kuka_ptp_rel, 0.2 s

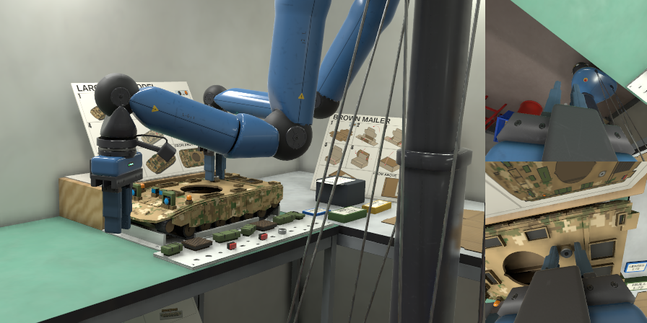R joints -4 21 74 0 -94 12, 563 -186 109, 0 0 -100, -14 -99 0, 32. L joints 54 -3 113 0 -109 -38, 276 482 155, 0 0 -100, 28 -96 0, 22. Torso joints 815. Base. Camera -486 1229 444, 55 -82 -16, -83 -56 3

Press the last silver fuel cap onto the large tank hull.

R: PTP_REL {A1 -0.12, A2 -0.43, A3 3.60, A4 0.00, A5 -3.18, A6 0.11}
L: PTP_REL {A1 -0.05, A2 0.02, A3 -0.03, A4 -0.01, A5 0.01, A6 0.04}
